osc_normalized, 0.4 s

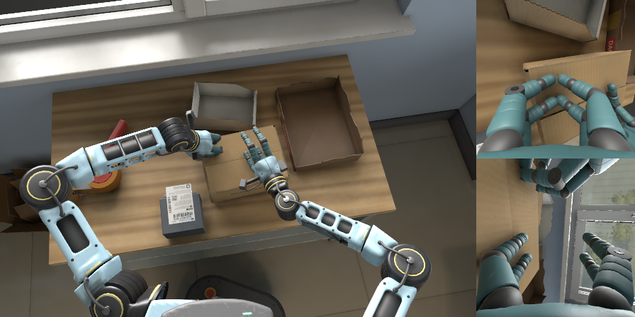R 561 106 162, 70 68 -21, 15 15 98, 80, tips 19 -48 131, 19 48 131, -19 48 131, -19 -48 131. L 526 218 117, 32 -27 -91, 38 -84 38, 1, tips 19 10 130, 19 -7 128, -19 -4 124, -19 9 129. Base. Camera 143 7 1156, 34 11 -93, 32 -95 0

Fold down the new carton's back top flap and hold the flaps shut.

[0.002, -0.001, -0.001, 0.000, 0.000, 0.000, -0.46, 0.000, 0.000, 0.000, 0.000, 0.000, 0.000, 0.000, 0.000, 0.000, 0.000, 0.000, 0.000, -0.002, -0.003, 0.034, -0.017, 0.002, 0.003, 1.00, 0.000, -0.167, -0.104, 0.000, 0.220, -0.160, 0.000, 0.192, -0.146, 0.000, -0.204, -0.172, 0.000, 0.000, 0.000]
